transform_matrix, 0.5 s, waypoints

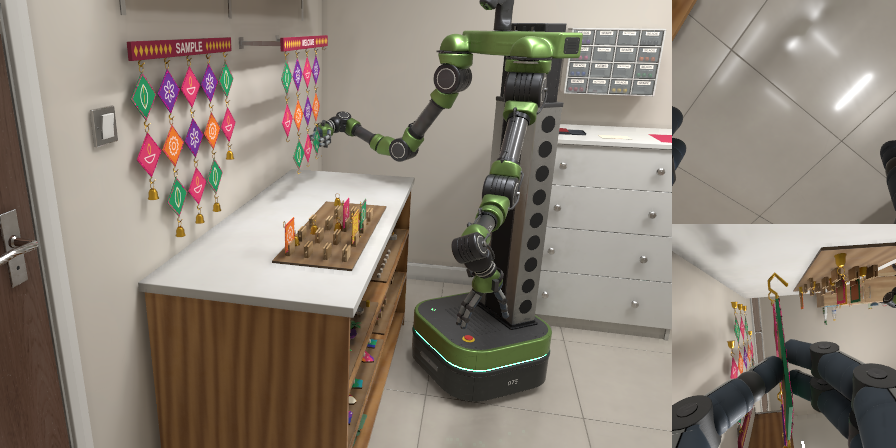R 533 -540 941, 50 83 -25, -86 51 -1, 0, tips 0 -7 145, 12 7 146, -12 7 147. L 442 593 634, 0 0 -100, -100 0 0, 126, tips 0 75 145, 12 -74 147, -12 -74 147. Base. Camera 1390 1824 1423, -35 -88 -32, -93 37 1
right matrix: -0.124 -0.857 0.500 0.533 -0.222 0.515 0.828 -0.540 -0.967 -0.009 -0.254 0.941; gripper: 0.000; thumb: 0.000 -0.007 0.145; index: 0.012 0.007 0.146; middle: -0.012 0.007 0.147
left matrix: 0.000 -1.000 -0.002 0.442 -1.000 0.000 -0.001 0.593 0.001 0.002 -1.000 0.634; gripper: 0.126; thumb: 0.000 0.075 0.145; index: 0.012 -0.074 0.147; middle: -0.012 -0.074 0.147
base: 0.000 0.000 0.000

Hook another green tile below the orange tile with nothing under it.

right matrix: -0.124 -0.856 0.501 0.536 -0.223 0.516 0.827 -0.542 -0.967 -0.009 -0.255 0.937; thumb: 0.000 0.005 0.139; index: 0.012 -0.003 0.141; middle: -0.012 -0.005 0.141
left matrix: 0.000 -1.000 -0.002 0.442 -1.000 0.000 0.000 0.593 0.000 0.002 -1.000 0.634
